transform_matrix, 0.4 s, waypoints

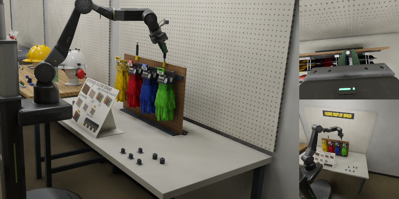R 680 -298 485, 54 0 -84, 0 -100 0, 15. Base. Camera -587 -1922 718, 57 78 -25, 82 -58 4
matrix: 0.845 -0.001 0.535 0.680 0.000 -1.000 -0.002 -0.298 0.535 0.002 -0.845 0.485; gripper: 0.015
base: 0.000 0.000 0.000

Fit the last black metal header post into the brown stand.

matrix: 0.845 -0.001 0.535 0.680 0.000 -1.000 -0.002 -0.298 0.535 0.002 -0.845 0.475; gripper: 0.000
